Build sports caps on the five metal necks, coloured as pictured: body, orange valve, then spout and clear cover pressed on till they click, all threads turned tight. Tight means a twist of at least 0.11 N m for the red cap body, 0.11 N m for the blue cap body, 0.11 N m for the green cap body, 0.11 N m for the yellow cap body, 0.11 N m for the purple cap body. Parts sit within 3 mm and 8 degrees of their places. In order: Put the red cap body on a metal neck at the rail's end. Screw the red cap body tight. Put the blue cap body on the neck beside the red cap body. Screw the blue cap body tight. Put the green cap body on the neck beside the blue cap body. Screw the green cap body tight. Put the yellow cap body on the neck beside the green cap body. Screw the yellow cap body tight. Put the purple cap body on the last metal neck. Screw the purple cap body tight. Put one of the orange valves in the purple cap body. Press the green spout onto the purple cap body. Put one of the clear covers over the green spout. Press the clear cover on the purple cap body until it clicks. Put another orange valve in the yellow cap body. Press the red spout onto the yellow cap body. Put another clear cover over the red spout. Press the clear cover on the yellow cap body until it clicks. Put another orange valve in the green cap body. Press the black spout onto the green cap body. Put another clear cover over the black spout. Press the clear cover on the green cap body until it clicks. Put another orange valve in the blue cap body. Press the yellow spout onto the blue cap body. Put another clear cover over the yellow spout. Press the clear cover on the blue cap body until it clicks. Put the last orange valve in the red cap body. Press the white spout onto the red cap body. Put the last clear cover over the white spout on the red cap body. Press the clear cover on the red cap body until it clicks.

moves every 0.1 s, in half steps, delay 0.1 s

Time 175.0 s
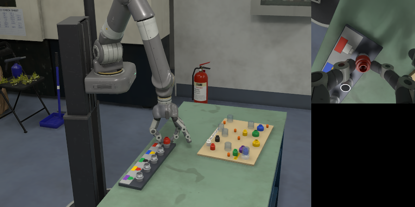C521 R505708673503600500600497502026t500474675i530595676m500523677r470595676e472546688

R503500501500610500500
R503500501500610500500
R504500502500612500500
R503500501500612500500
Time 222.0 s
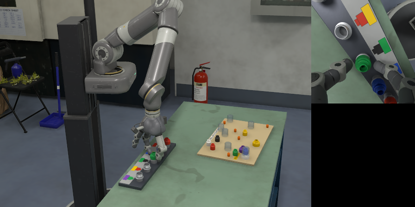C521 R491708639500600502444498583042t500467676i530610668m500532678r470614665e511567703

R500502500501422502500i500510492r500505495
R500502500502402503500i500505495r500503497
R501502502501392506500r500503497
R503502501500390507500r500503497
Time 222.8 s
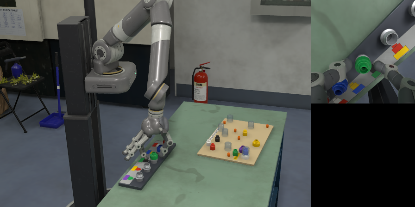C521 R491709639493600497409492458042t500466676i530624657m500532678r470618663e499558697

R500498500500390500500r500508493
R498500501500390500500r500503497
R498500501500392500500
R498500501500392500500
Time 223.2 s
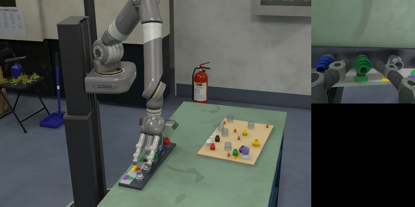C521 R491709639498600492471492405042t500466676i530625657m500532678r470625657e486553690

R499500498500390500500
R499500498502390499500
R497500499502392499500
R499500498500392500500
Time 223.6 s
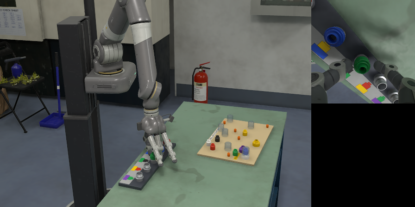C521 R491709639504600493553492415042t500466676i530625657m500532678r470625657e472550682

R500500500500390500500
R500500500502390499500
R499500498502392499500
R499500498500394500500t500503500m500496500
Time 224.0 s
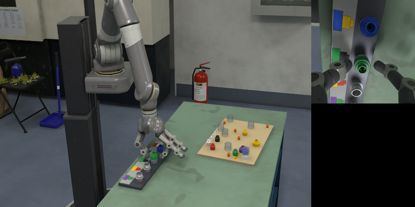C521 R491709639508600499598492484042t500466676i530625657m500532678r470625657e459552675

R500500500500410500500t500505500m500494500
R500500500500432500500t500505500
R500500500500450500500t500505500m500494500e475512487
R500500500500466500500t500505500m500494500
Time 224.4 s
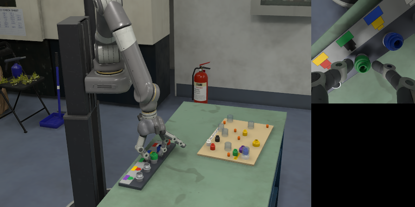C521 R491709639507600504586492550034t500470676i530625657m500527678r470625657e450554670

R500500500500482500500t500505500m500494500
Rt500503499m500494498r500499501
Rt500510496i500497503m500482493r500494505
Rt500518493i500493506m500471487r500493506
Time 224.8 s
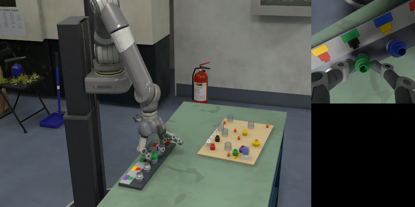C521 R491709639506600505577492564028t500472676i530625657m500524679r470625657e448556669

R500500500500502500500t500521492i500491508m500468485r500492506
R500498500500522500500t500521492i500492506m500468485r500492506
R500498500500548500500i500492506r500492506
R501498502500576500500i500492506r500492505
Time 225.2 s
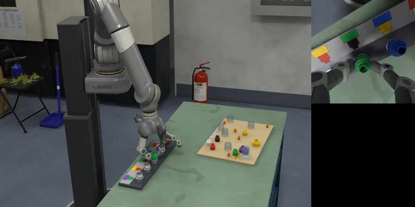C521 R491709639506600504581492558025t500474675i530617664m500522678r470616664e448555669

R501498502500596500500i500492505r500492505
R501498502500604500500i500493505r500492505
R501498502500606500500i500496502r500492505
R501498502499606498500i500496502r500492505
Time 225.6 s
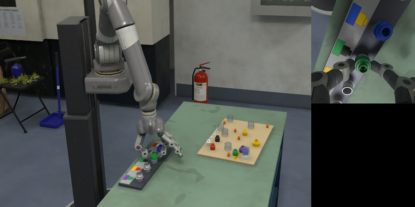C521 R491709639507600500600493494025t500474675i530607671m500522678r470606670e456552674

R501498502499606498500i500500499r500492504
R503498501500604500500
R503498501500604500500
R503498501500606500500r500497501
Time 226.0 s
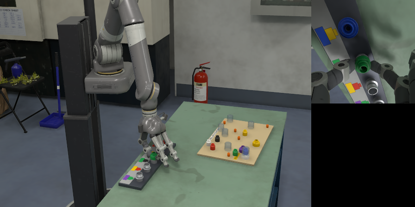C521 R491709639505600494565492424025t500474675i530600675m500522678r470597675e468551680

R504498500500606500500
R504500500500604500500
R504498500498606501500
R504498500498606501500
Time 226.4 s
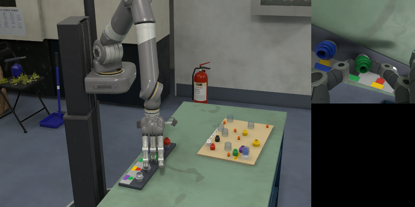C521 R491710639500600493490493401025t500474675i530601674m500522678r470594676e481552687

R503500498498604501500
R503498498500606500500
R503498498500606500500
R503500498500606500500
